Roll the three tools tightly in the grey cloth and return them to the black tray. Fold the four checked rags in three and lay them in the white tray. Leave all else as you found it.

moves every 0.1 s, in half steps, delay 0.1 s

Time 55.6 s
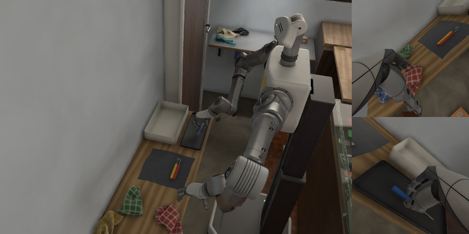C541 R543828601500600500403500525009t516538635i525564635m507563635r488561631e611751667 L527801454500600500590500456104t509510633i525388635m506387635r489387631e557680393

R480486454t501516495e457516472
R471486437t501516495e451526457
R464486425t501516495e443532443
R459488416t501516495e439534433
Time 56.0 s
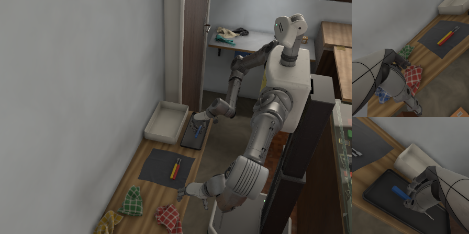C541 R538825591500600500403500525009t516538635i525564635m507563635r488561631e603754661 L527801454500600500590500455104t509510633i525388635m506387635r489387631e556680393

R458490410t501516495e435532426
R458492412t501516495r501497499e438528423
R459492416500500500500t500516495e445522424
R465494420t500516495e451518424
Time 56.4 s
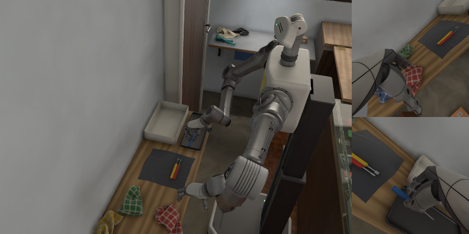C541 R527823570501600500403501525009t516538635i525564635m507563635r489561631e587762642 L526801454500600500590500455104t509510633i525388635m506387635r489387631e556680393

R463498423t500516495r500497499e453514425
R464504425t500516495e457512424
R463506421t500516495e460510420
R462510419t500516495e463508415
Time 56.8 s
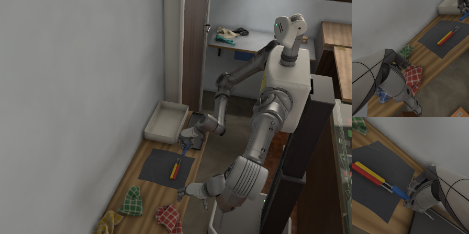C541 R519824555501600500403501525009t516538635i525564635m507563635r489561632e579764629 L527801454500600500590500455104t509510633i525388635m506387635r489387631e556680393

R462514419t500516495e467504414
R463514423t500516495e471500415
R470514432t500516495e478498423
R474512441t500516495e482496432
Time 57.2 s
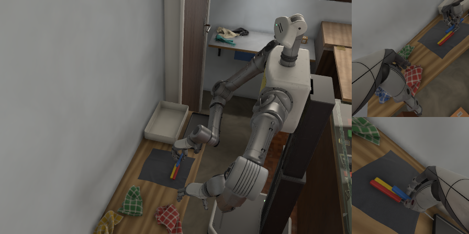C541 R510827537501600501403501525009t516538635i525564635m507563635r489561631e572765611 L526801454500600500590500456104t509510633i525388635m506387635r489387631e556680393

R481510458t500516495e486496448
R487508473t500516495e492496463
R495504489t500516495e497498480
R499498498t500516495e498500492
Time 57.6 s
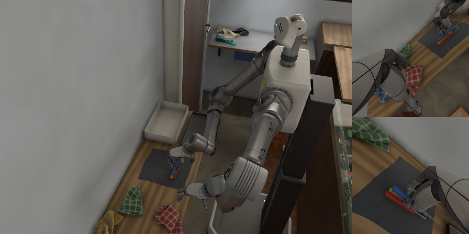C541 R505830526501600501403501525009t516538635i525564635m507563635r489561631e569765599 L526801454500600500590500455104t509510633i525388635m506387635r489387631e556680394

Rt500516495e498500499
Rt500516495
Rt500516495
R502502501501498502500t500516495
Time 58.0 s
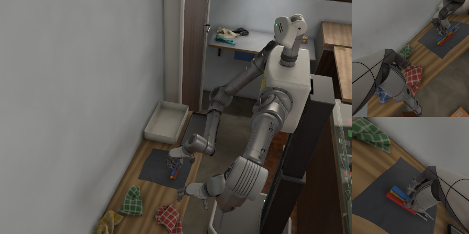C541 R505830526501600500403501525009t516538635i525564635m507563635r489561631e569765599 L527801454500600500590500455104t509510633i525388635m506387635r489387631e556680393

R502506501499494502500t500516495
R503508503498492501500t500516495
R503508503500492500500t500516495
R502508501500494500500t500516495
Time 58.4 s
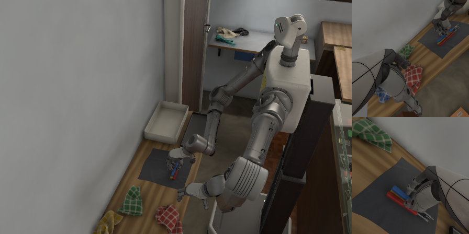C541 R505831526500600500402500521009t516538635i525564635m507563635r489561631e569765600 L526801454500600500590500455104t509510633i525388635m506387635r489387631e556680393

R501508502498496501500t500516495
R502506501t500516495
R502502501t500516495
Rt500516495
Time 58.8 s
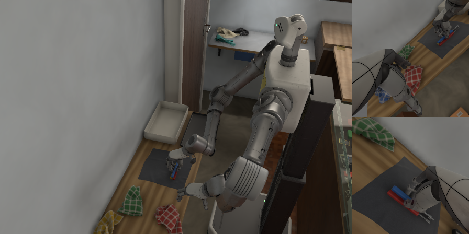C541 R505833526500600499402500518009t516538635i525564635m507563635r489561631e569765600 L526801454500600500590500455104t509510633i525388635m506387635r489387631e556680393

Rt500516495
Rt500516495
R502500501t500516495
Rt500511497i500495499m499497499r500498499
Rt500503499i500498499m500499499r500499500
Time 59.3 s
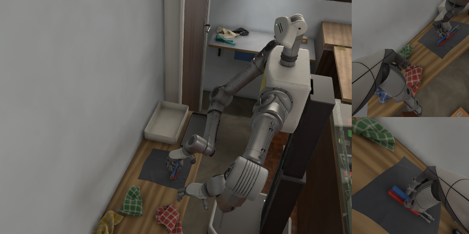C541 R505834526500600499402500518009t516538635i525564635m507563635r489560631e569765600 L526801454500600500590500455104t509510633i525388635m506387635r489387631e556680393

Rt500499500i499500500m500501500r500501500
Ri500501500
Ri500501500m500501500r500501500
Rt500499500i500501500m500501500r500502500
Rt500497500i500504500m500504500r500504500
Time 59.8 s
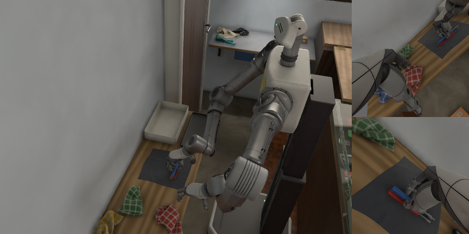C541 R505834526500600499402500518013t516536635i525566635m507564635r489562632e569765600 L526801454500600500590500455104t509510633i525388635m506387635r489387631e556680393

Rt499496500
Rr500504500
Rt500499499i500500499r500503500
Rt500501499i500499500
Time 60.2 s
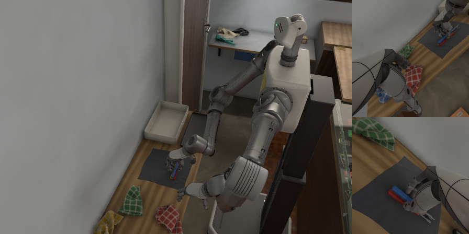C541 R505834526500600499402500518020t515532635i525569635m507568635r489567632e569765600 L526801454500600500590500455104t509510633i525388635m506387635r489387631e556680393

Ri500498500
hold
Ri500499500
hold
R502496501
R502486501
R502478501
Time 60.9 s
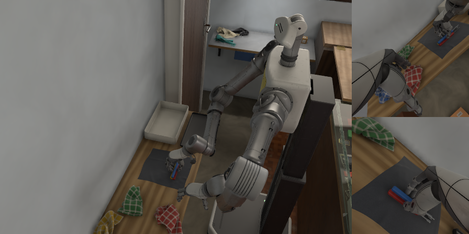C541 R505833526500600499402500518018t516533634i525567635m507568635r489568632e569765600 L526801454500600500590500455104t509510633i525388635m506387635r489387631e556680393

R502476501
R503480503
R503488503
R502494501
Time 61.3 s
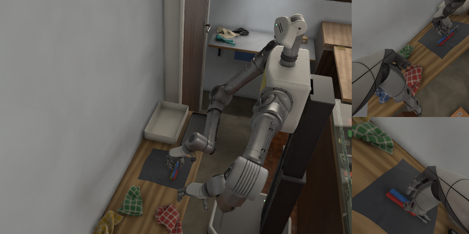C541 R505829526500600499402500518018t516533634i525567635m507568635r489568632e569764602 L526801454500600500590500455104t509510633i525388635m506387635r489387631e556680393

hold
hold
R508496508t500498500i500503500m500503500r500503500 L500502506t500498501i500502501m500502500r500502500
R514494515t499495500i500506500m500506500r500506500e498496515 L497506513t501495501i500505501m500506500r500506500
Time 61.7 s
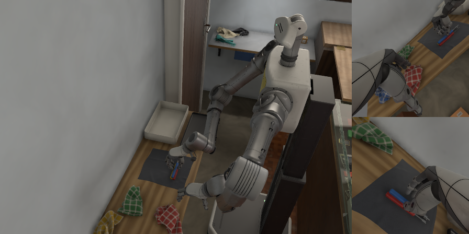C541 R505829526500600499402500518018t516533634i525567635m507568635r489568632e569764602 L526801454500600500590500456104t509510633i525388635m506387635r489387631e556680393

R518492520 L495510520t501492500i500508500m500509500r500509500
R520492522 L494512524t502490500i500508499m500510500r500510500
R523492525 L493514527t502490500m500510500r500510500
R526492526 L493514529500500500500t502490500i500506499m500510500r500510500
